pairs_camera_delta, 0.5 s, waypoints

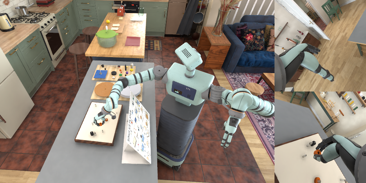R -257 227 1169, -1 74 68, -97 14 -17, 16, tips 12 25 104, 20 52 105, 5 55 105. L 416 217 802, -1 73 68, 38 -62 68, 81, tips 13 10 103, 18 -89 104, 3 -90 105. Base. Camera 1089, 1 -74 -68

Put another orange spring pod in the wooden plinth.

R: position x=+0 y=-3 z=+2 rotation rx=-0.2 ry=+0.0 rz=+0.0 grip=-15 thumb thumb_x=+0 thumb_y=+5 thumb_z=-1 index index_x=+0 index_y=-2 index_z=-1 middle middle_x=+0 middle_y=-2 middle_z=-1 | L: position x=+0 y=-4 z=+2 rotation rx=-0.1 ry=+0.0 rz=+0.0 | base forward=+4 left=+0 turn_left=+0.9
